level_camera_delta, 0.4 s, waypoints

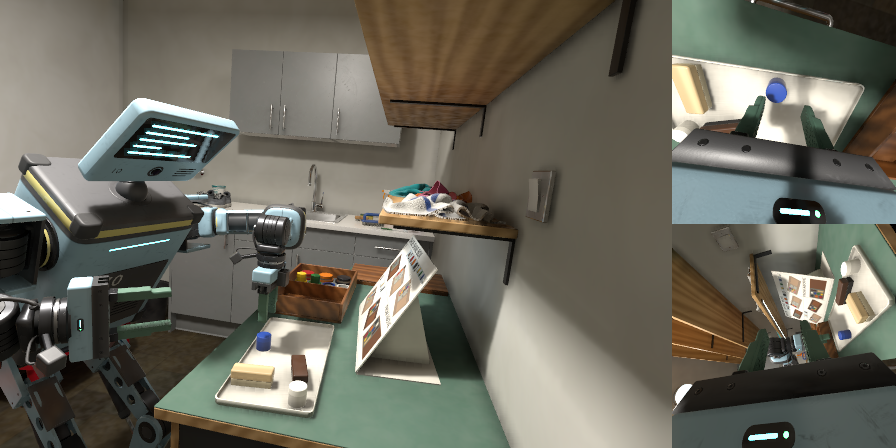R -256 247 558, 87 -1 50, 1 100 0, 44. L -138 366 860, -1 100 2, 18 -1 98, 51. Base. Camera 1259, 1 15 99, 100 -9 0

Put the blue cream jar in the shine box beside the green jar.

R500500500 L498518487498500500500
